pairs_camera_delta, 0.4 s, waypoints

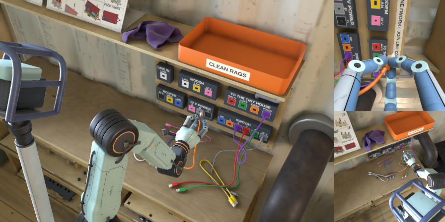R 127 34 1340, 46 -63 63, 39 -50 -78, 4, tips 0 -11 146, 5 3 143, -9 10 146. Base. Camera 1298, 0 -72 -70

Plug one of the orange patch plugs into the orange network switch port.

position x=+52 y=+47 z=+87 rotation rx=-17.5 ry=+22.2 rz=-3.6 grip=-4 thumb thumb_x=+0 thumb_y=+14 thumb_z=-7 index index_x=-8 index_y=-4 index_z=-5 middle middle_x=+15 middle_y=-13 middle_z=-10 | base forward=+0 left=+0 turn_left=+0.0
